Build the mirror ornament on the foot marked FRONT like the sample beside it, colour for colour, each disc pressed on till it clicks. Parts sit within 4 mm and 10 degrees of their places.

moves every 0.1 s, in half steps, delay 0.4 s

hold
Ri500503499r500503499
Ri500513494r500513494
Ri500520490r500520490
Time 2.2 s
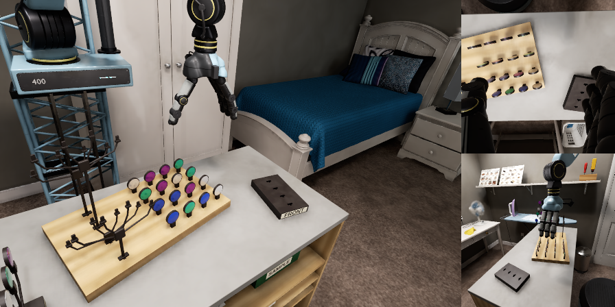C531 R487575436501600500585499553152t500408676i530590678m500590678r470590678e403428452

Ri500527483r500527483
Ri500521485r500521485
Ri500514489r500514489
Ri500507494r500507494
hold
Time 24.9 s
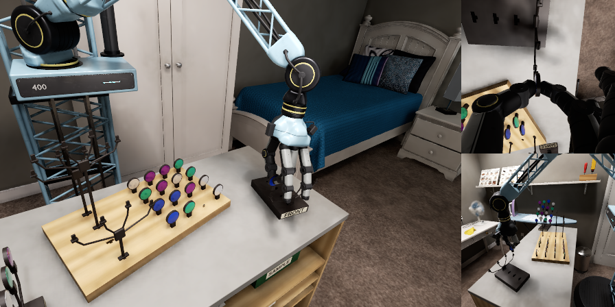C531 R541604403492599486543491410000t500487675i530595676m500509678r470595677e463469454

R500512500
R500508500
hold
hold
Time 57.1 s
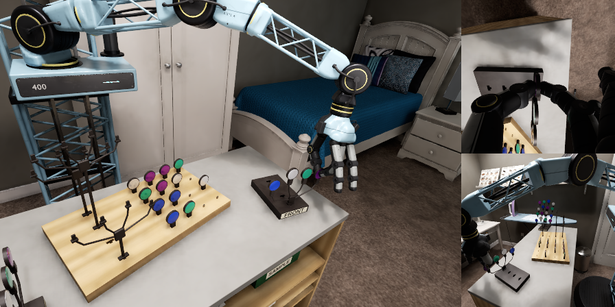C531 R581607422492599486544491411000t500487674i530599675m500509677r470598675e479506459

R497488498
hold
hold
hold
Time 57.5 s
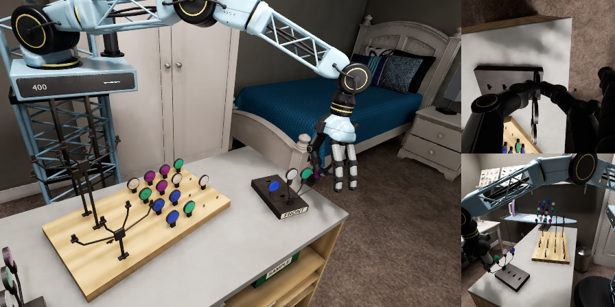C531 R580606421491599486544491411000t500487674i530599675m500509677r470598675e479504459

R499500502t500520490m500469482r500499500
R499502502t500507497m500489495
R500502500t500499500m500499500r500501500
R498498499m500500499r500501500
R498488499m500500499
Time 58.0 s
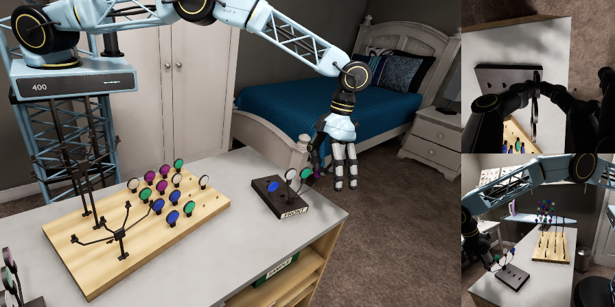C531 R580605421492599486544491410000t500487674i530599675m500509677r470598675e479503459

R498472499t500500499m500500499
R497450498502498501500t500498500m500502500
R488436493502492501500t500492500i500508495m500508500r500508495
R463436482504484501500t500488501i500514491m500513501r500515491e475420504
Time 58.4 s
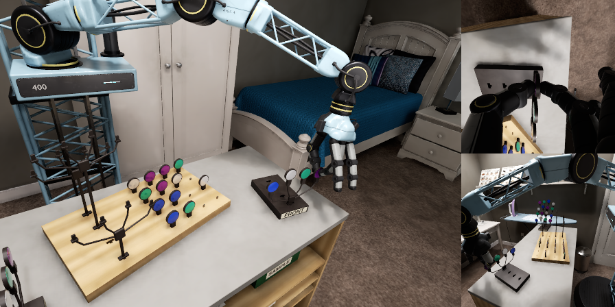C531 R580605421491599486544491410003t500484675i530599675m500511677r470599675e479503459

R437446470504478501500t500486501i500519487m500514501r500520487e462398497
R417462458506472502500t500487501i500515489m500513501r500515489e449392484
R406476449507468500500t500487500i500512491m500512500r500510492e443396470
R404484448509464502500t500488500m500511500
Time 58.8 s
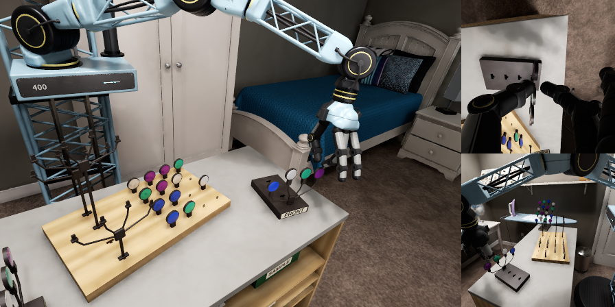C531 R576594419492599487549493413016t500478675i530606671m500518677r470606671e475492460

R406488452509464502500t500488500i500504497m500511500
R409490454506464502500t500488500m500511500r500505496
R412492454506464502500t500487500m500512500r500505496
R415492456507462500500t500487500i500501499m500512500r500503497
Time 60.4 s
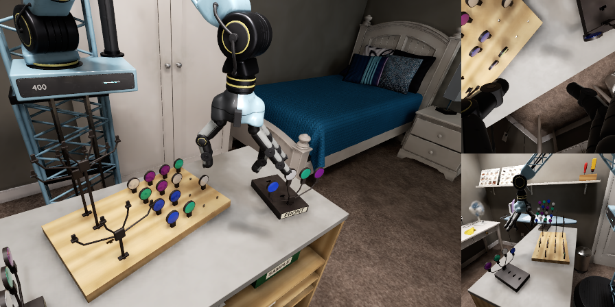C531 R506583383502600500600498502093t500441676i530623659m500557678r470623659e425442428

R418492456504462495500
R414492455504464495500
R409492454504464495500
R406492452504464495500
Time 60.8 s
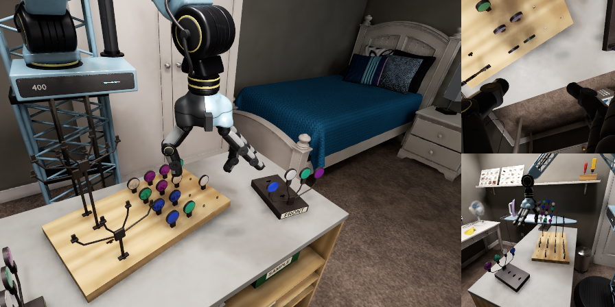C531 R489581374504600503595495530093t500441676i530623659m500557678r470623659e411438420

R404496451504464495500
R407506450502468494500
R415518456502472494500
R438532469502478497500
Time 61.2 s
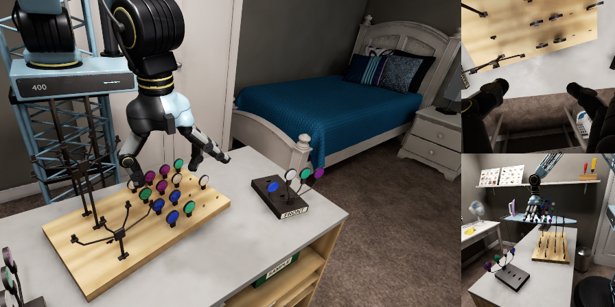C531 R469580364507600507583491555093t500441676i530623659m500557678r470623659e396435413

R463542480501484498500
R484538491
R496526499
R499512502
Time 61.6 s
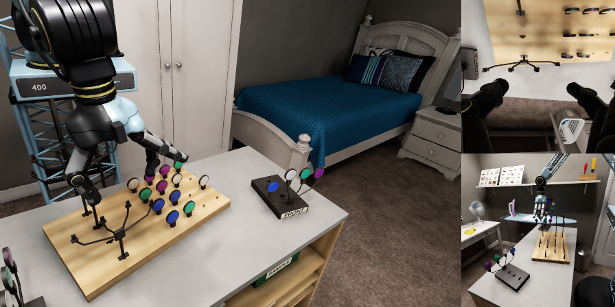C531 R453582356509599509570487570093t500441676i530623659m500557678r470623659e385435408

hold
hold
hold
R500516500t500504500i500502498m500497500r500502498
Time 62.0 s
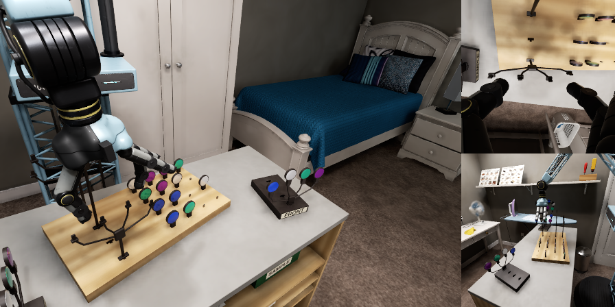C531 R450589354509599510567486573093t500441676i530623659m500557678r470623659e383439402

R501532498t500507500m500494500
R500540497t500510500m500490500
R498536499t500503500i500502498m500494500r500502498
R499526502t500513499i500499500m500480497r500499500
R500516500t500501500i500503497m500499500r500503497
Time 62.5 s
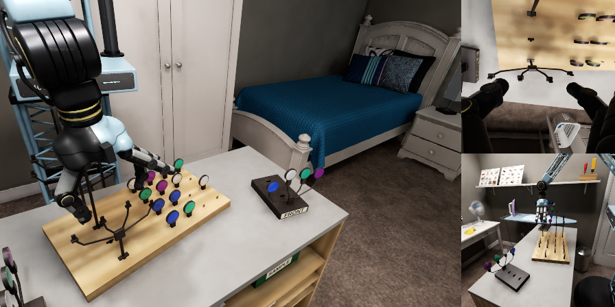C531 R450590354509599510567487573092t500441676i530623659m500557678r470623659e383440402

Rt500504500m500495500
Rt500499500i500505496m500506501r500505496
Ri500505496r500505496
R500500500i500505496m500504500r500504496
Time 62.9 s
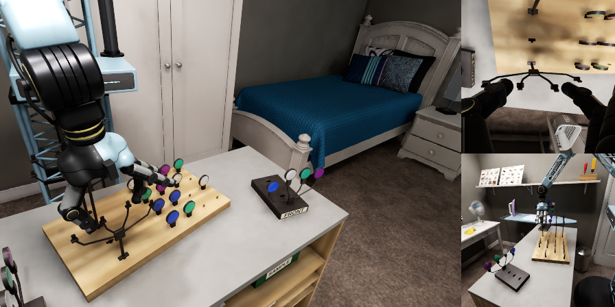C531 R450598354509599510567487573066t500452676i530619662m500541677r470619662e385444398

Ri500502498m500501500r500502498
Rr500503498
Rr500504496
Rr500502498
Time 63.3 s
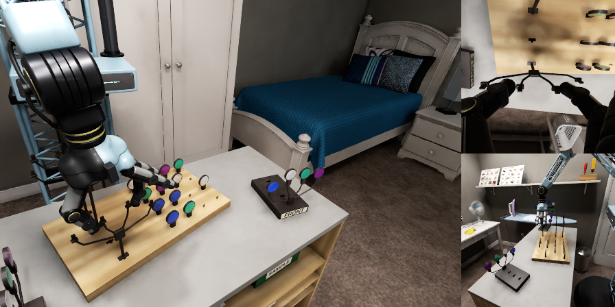C531 R450599354509599510567487573071t500452676i530622659m500546678r470623659e385444397

hold
hold
Rt500501500m500499500
R497498500t500505500m500495500
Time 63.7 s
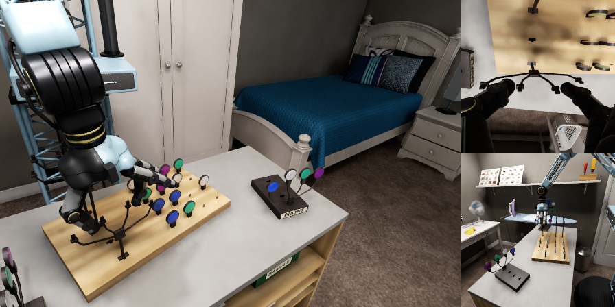C531 R450599354509599510567487573072t500451676i530624657m500547678r470625657e385444397

hold
Rt500505500m500495500
Rt500501500m500498500
Rt500508499i500497503m500486498r500496503
Rt500516497i500493506m500474494r500493506
Rt500523495i500493506m500466490r500493506
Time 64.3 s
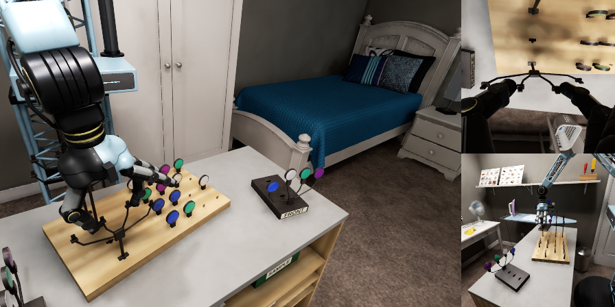C531 R450598354509599510567487573066t500455676i530624657m500544678r470625657e385444398

R500492500i500492506m500468491r500492506
R502482501t500524495i500492506m500467491r500492506
R502464501i500492506r500492506e497480520
R502452501i500492505r500492505
R506442505i500492505r500492505
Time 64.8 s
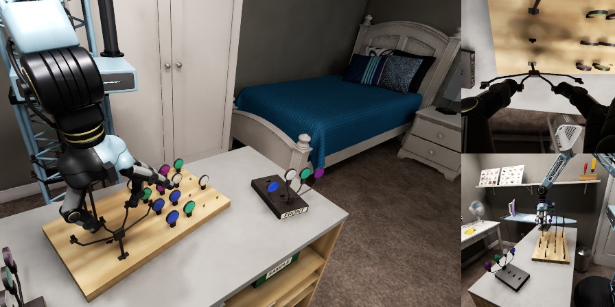C531 R450598354509599510567487573062t500455676i530619662m500541678r470619662e385444398

R514440511500502500500i500494504r500492505
R535450524500504500500i500493504r500492505
R556464539500504500500i500496502
R573478550500506500500
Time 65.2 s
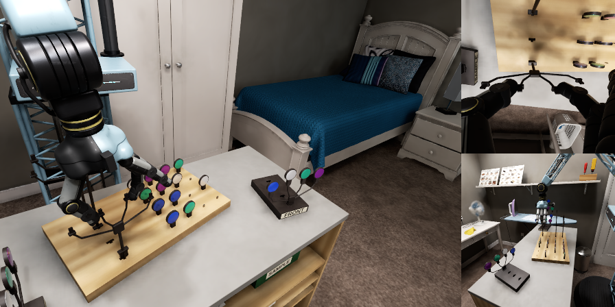C531 R450592354509599510567487573062t500456676i530609669m500541678r470609669e384440401

R580486553502508501500i500498501r500499500
R585492554502508501500
R586498555500508500500i500497501r500499500
R586500555498508499500r500497501
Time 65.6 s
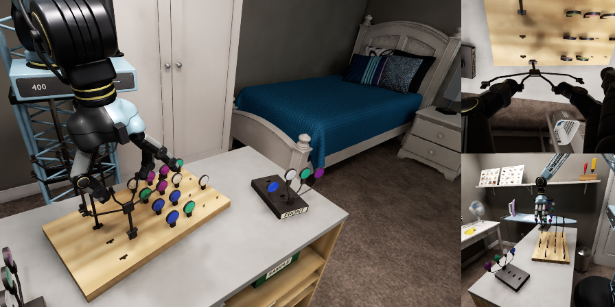C531 R457581359509599509568487572062t500456676i530601674m500541678r470600674e386435408

R585498554500508500500
R585496554500510500500i500497501r500497501
R586498555500510497500
R586498555500510497500
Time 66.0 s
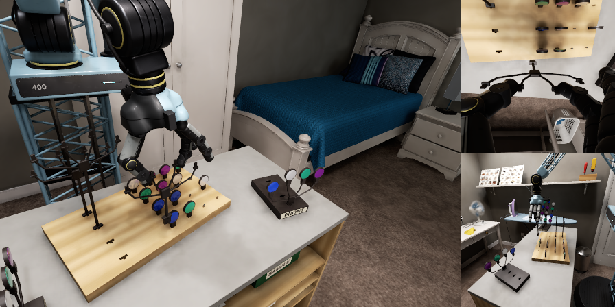C531 R477580372509599509573487567062t500456676i530598675m500541678r470598675e399435414

R585498554500510500500
R586498552500510500500
R586498552498510499500
R585496554500510497500
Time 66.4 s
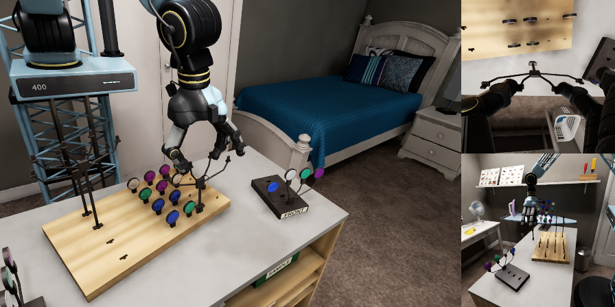C531 R493579382510599508577487562062t500456676i530596676m500541678r470595676e407437417

R585498554501508498500
R586498552500508500500
R585498554498510499500
R586498555498510499500
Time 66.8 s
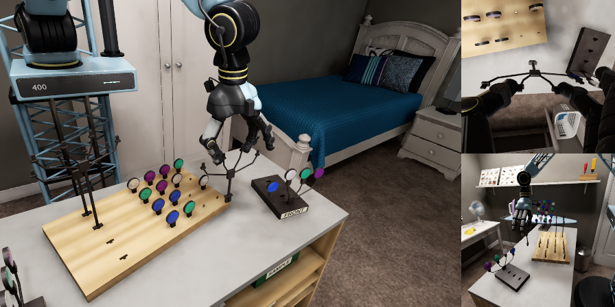C531 R512579393510599507582487556062t500456676i530595676m500541678r470594676e419441422

R584500555500508497500e558530536
R584504551500506497500e556532535
R580510550500506500500
R568520543500506500500
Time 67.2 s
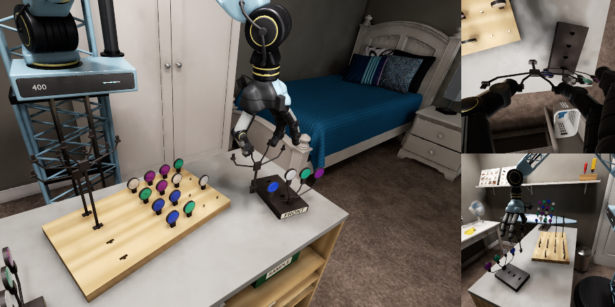C531 R530579405511599507586487550062t500456676i530595676m500541678r470594676e430446427

R552534534500506497500
R530538520
R512538511
R503528502
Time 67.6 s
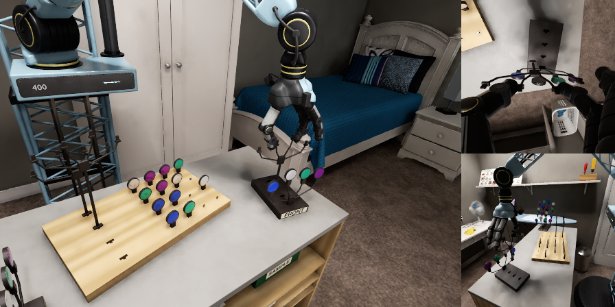C531 R550581418511599506589487545062t500456676i530595676m500541678r470594676e446456435

R499518502
hold
hold
hold
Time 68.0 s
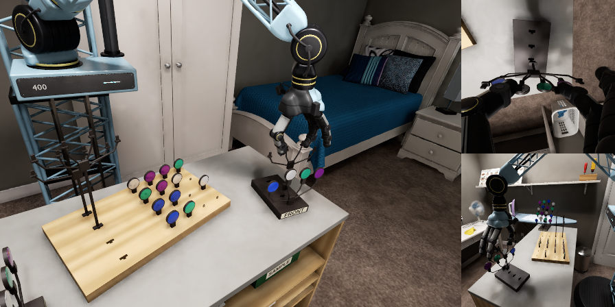C531 R556588421512599506589487543062t500456676i530595676m500541678r470594676e450460436

R498502499500502500500
R497504498
R496506499
R494508498
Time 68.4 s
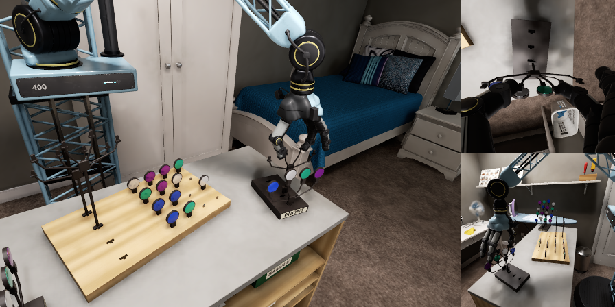C531 R556590422512599506589486543062t500456676i530595676m500541678r470594676e451461436

R494508498500502500500
R497506498
R498506499
R498506499
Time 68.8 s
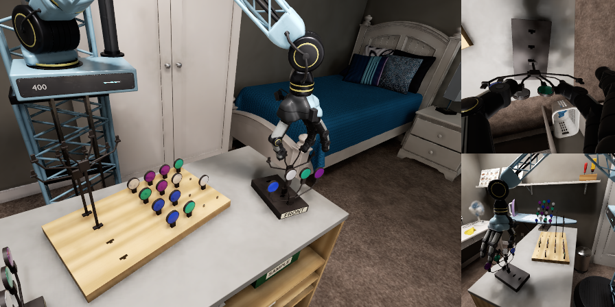C531 R556591421512599506590486542062t500456676i530595676m500541678r470594676e451461436

R500504500
R500500500
hold
hold
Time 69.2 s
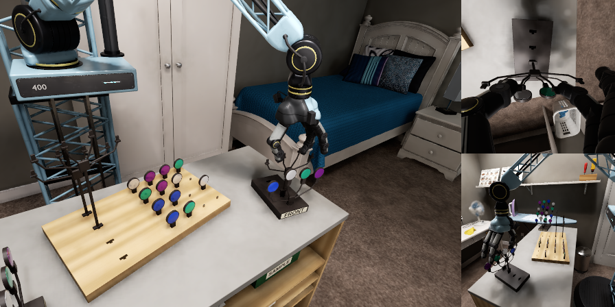C531 R555593421512599506590486541062t500456676i530595676m500541678r470594676e451462435

R500504500
R499512502
R499518502
R498518499
R498514499
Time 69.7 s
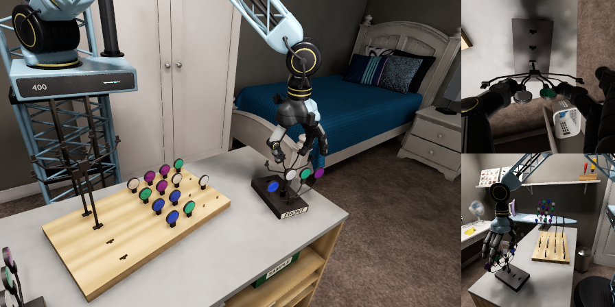C531 R555594421512599506590486541062t500456676i530595676m500541678r470594676e451462435

R498510499
hold
hold
Rt500518496m500474494
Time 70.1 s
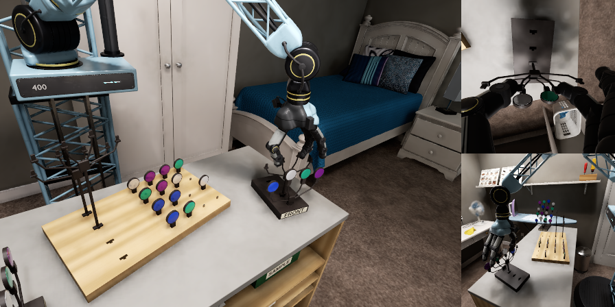C531 R555598421512599506590486541062t500456676i530595676m500541678r470594676e453464435

Rt500506499m500491499
R500500500t500499500m500500501
R500498500m500501500
R500492500t500499500
R500482500t500499500
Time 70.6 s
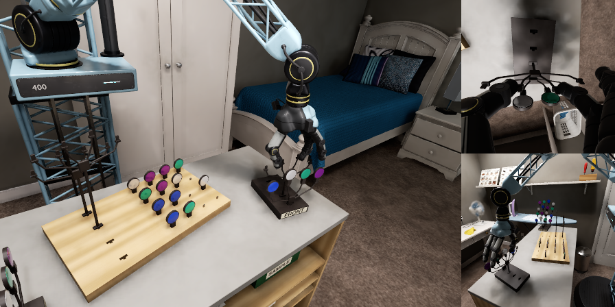C531 R555598421513599506590486541062t500456676i530595676m500542678r470594676e453464435

R498466499t500497500m500502500
R498456499t500493500i500510495m500506500r500510495
R500454500t500494500i500519489r500519489
R500462500i500520488r500520488
R500480500t500499500i500518488r500518488
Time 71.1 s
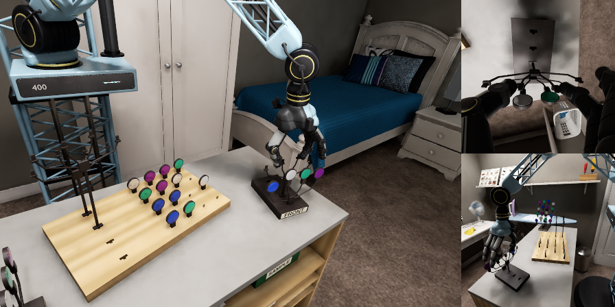C531 R555597421513599506590486541066t500454676i530595676m500544678r470594676e452464435

Ri500511492r500513491
R500500500i500507494r500508494
hold
Ri500505496r500501498
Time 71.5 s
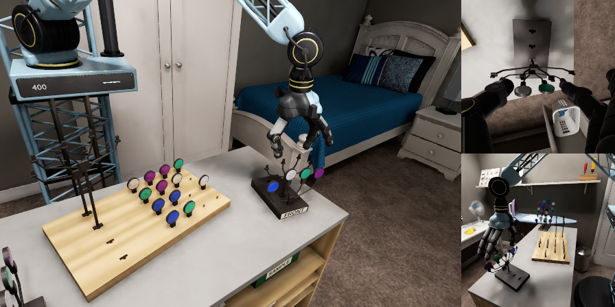C531 R555588421513599506590486541077t500449676i530611667m500549678r470611667e449459436

Ri500505496
Rr500502498
Ri500501499r500504497
R497492500t500504500m500496500
